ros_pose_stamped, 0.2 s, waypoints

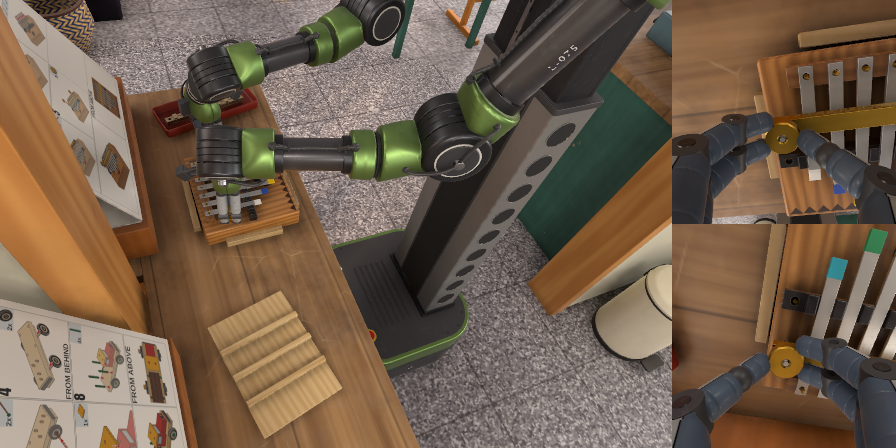R 537 -182 84, 0 1 -100, -29 96 1, 19, tips 0 -19 144, 12 18 146, -12 17 146. L 533 7 86, 1 1 -100, -22 -97 -1, 18, tips 0 19 144, 12 -17 146, -12 -17 145. Base. Camera 618 556 808, -30 -51 -81, -92 36 12
right_pose: {position: {x: 0.5366, y: -0.1816, z: 0.0844}, orientation: {x: -0.144, y: 0.990, z: 0.003, w: 0.000}}
right_gripper: {position: 0.0187}
right_thumb: {thumb_x: 0.0000, thumb_y: -0.0186, thumb_z: 0.1444}
right_index: {index_x: 0.0115, index_y: 0.0175, index_z: 0.1462}
right_middle: {middle_x: -0.0115, middle_y: 0.0169, middle_z: 0.1460}
left_pose: {position: {x: 0.5334, y: 0.0065, z: 0.0856}, orientation: {x: -0.994, y: 0.112, z: -0.002, w: 0.006}}
left_gripper: {position: 0.0182}
left_thumb: {thumb_x: 0.0000, thumb_y: 0.0186, thumb_z: 0.1440}
left_index: {index_x: 0.0115, index_y: -0.0167, index_z: 0.1459}
left_middle: {middle_x: -0.0115, middle_y: -0.0168, middle_z: 0.1455}
base: {forward: 0.0000, left: 0.0000, turn_left: 0.000}

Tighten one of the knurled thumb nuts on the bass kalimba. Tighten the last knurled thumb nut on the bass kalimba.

right_pose: {position: {x: 0.5354, y: -0.1816, z: 0.0855}, orientation: {x: 0.125, y: 0.992, z: -0.002, w: -0.003}}
right_gripper: {position: 0.0039}
right_thumb: {thumb_x: 0.0000, thumb_y: -0.0066, thumb_z: 0.1403}
right_index: {index_x: 0.0115, index_y: 0.0082, index_z: 0.1431}
right_middle: {middle_x: -0.0115, middle_y: 0.0078, middle_z: 0.1429}
left_pose: {position: {x: 0.5323, y: 0.0066, z: 0.0868}, orientation: {x: -0.926, y: 0.378, z: 0.001, w: 0.003}}
left_gripper: {position: 0.0034}
left_thumb: {thumb_x: 0.0000, thumb_y: 0.0020, thumb_z: 0.1374}
left_index: {index_x: 0.0115, index_y: -0.0042, index_z: 0.1416}
left_middle: {middle_x: -0.0115, middle_y: -0.0048, middle_z: 0.1409}
base: {forward: -0.0001, left: 0.0000, turn_left: 0.000}
